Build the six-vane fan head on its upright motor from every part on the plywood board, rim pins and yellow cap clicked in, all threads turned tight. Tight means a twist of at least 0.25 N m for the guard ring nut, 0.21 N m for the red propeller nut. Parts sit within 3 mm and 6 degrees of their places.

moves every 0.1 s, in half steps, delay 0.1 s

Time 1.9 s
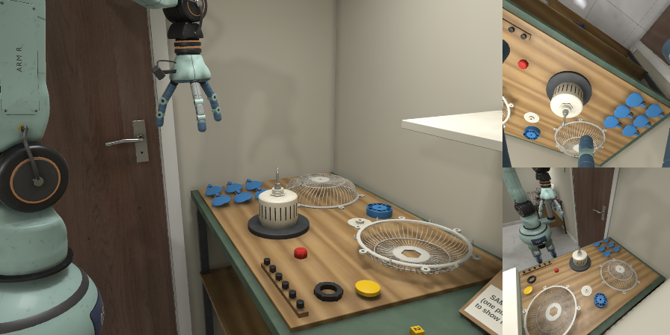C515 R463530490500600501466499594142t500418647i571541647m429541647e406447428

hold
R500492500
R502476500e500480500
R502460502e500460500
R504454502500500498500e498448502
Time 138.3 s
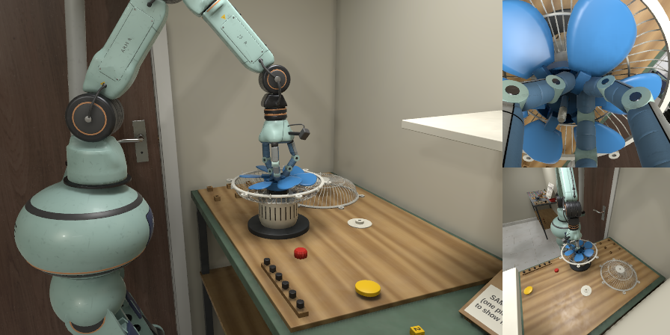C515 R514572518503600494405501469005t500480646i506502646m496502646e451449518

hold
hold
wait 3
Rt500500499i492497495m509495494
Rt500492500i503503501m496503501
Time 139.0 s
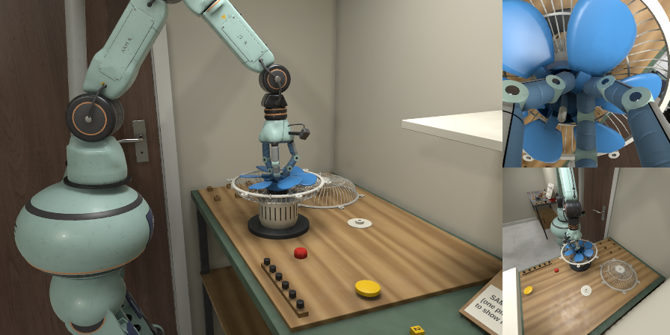C515 R514572518502600494405501469005t500480646i506502646m496502646e451449518

Rt500489500
Rt500491499
Rt500499500
Rt500504500i502502500m497501500
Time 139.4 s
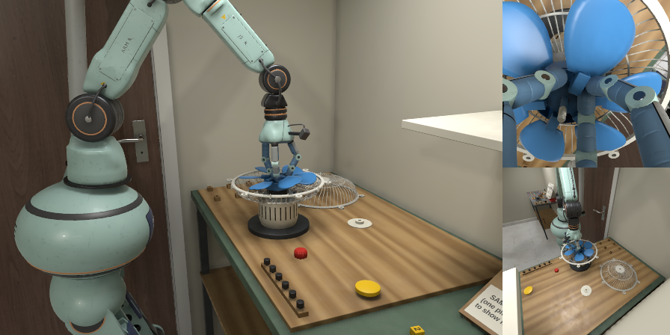C515 R514572518502600494405500469016t500469645i508504646m493505646e451450518

Rt500506501m496501501
Ri503502501m495501501
Rm495501501
Rt500501500i503500502m494501502
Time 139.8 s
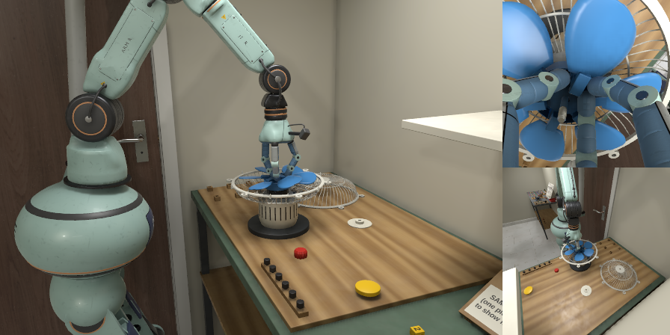C515 R514572518502600494405500469014t500475646i508506646m492505646e451449518

Ri503499503
Ri502498502m496501503
Ri502498502m498500503
Ri502498500m499500502
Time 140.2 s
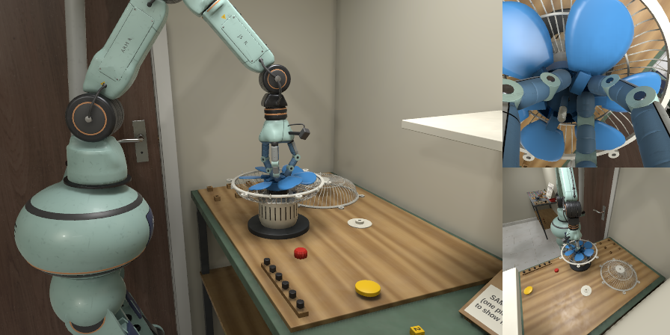C515 R514572518502600494405500469014t500475646i509505648m491505647e451449518

R500502500i501498499m499501502
R500494500i500499497
R500484500500500502500i500500496m498503501
R496476498503500514500i499501498m499502500
